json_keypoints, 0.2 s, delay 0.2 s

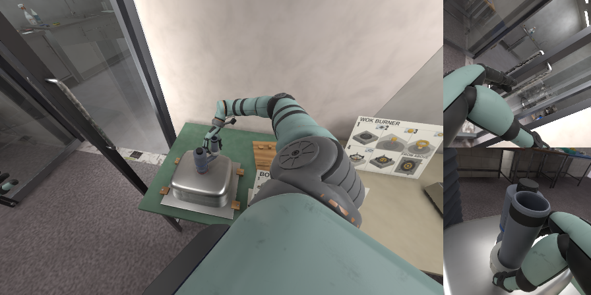R 391 -364 232, -47 18 -86, 35 94 0, 44, tips 13 10 104, 17 67 105, 4 67 104. L 479 149 503, 43 -90 10, -88 -39 27, 81, tips 13 10 103, 18 -89 104, 3 -89 105. Base. Head -46 49. Camera 53 -57 783, 45 -47 -76, -72 -70 1
{"right": {"points": [447.3, -385.7, 335.9, 379.6, -394.7, 232.1, 402.1, -334.3, 232.2], "thumb": [12.9, 10.0, 104.1], "index": [17.3, 66.9, 104.8], "middle": [4.0, 67.4, 104.4]}, "left": {"points": [428.2, 256.9, 490.9, 435.1, 129.5, 516.1, 523.7, 168.6, 489.0], "thumb": [12.7, 10.3, 103.3], "index": [17.8, -89.0, 104.3], "middle": [3.4, -89.5, 105.3]}, "base": [0.0, 0.0, 0.000], "head": [-0.802, 0.853]}

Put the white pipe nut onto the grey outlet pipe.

{"right": {"points": [421.5, -416.7, 332.8, 368.4, -379.1, 228.9, 409.9, -352.1, 229.2], "thumb": [13.3, 31.4, 100.3], "index": [16.7, 54.9, 103.1], "middle": [4.0, 62.5, 103.7]}, "left": {"points": [428.6, 256.6, 490.8, 435.7, 129.1, 516.0, 524.3, 168.4, 488.7]}, "base": [0.1, 0.0, 0.000], "head": [-0.801, 0.852]}
